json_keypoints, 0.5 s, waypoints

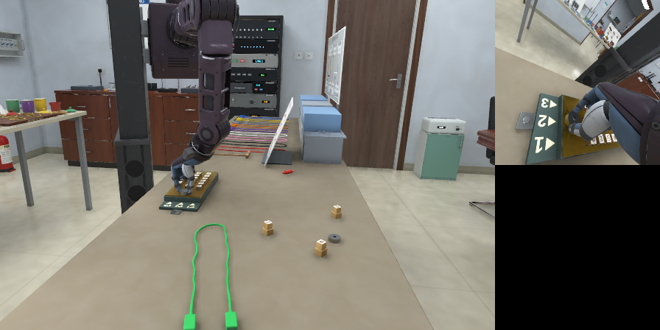R 14 -366 38, -2 3 -100, -59 81 4, 10, tips 7 23 104, 14 52 105, 6 38 52, -9 36 47, -18 35 43. Base. Camera -74 -1239 359, 28 92 -28, 96 -29 1
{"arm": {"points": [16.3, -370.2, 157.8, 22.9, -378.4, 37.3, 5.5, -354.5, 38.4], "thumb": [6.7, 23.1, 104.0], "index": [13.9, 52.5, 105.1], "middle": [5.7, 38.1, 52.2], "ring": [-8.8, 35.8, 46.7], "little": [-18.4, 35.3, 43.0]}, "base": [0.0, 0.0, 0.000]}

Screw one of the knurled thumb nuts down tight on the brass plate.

{"arm": {"points": [16.7, -369.9, 157.6, 20.5, -375.1, 37.4, 10.5, -357.8, 37.9], "thumb": [24.8, 59.3, 85.8], "index": [19.9, 22.5, 89.1], "middle": [5.7, 38.2, 52.1], "ring": [-9.0, 36.0, 46.3], "little": [-17.8, 34.3, 43.9]}, "base": [-0.3, -0.1, 0.000]}
